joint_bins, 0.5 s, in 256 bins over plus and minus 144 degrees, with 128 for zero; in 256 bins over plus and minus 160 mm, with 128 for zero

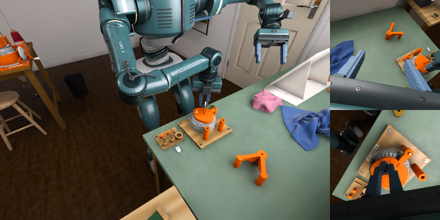R joints 59 17 -86 110 -118 94 -47, 320 6 116, -2 2 -100, 66 75 0, 15. L joints 16 89 -24 134 -102 35 8, 416 235 286, 58 -51 -64, -65 -76 1, 79. Torso joints 414. Base. Camera 716 -427 570, -65 39 -65, 53 85 -3

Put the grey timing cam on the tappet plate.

128 127 127 126 127 128 129 0 128 128 128 128 128 128 128 183 128 128 128 128
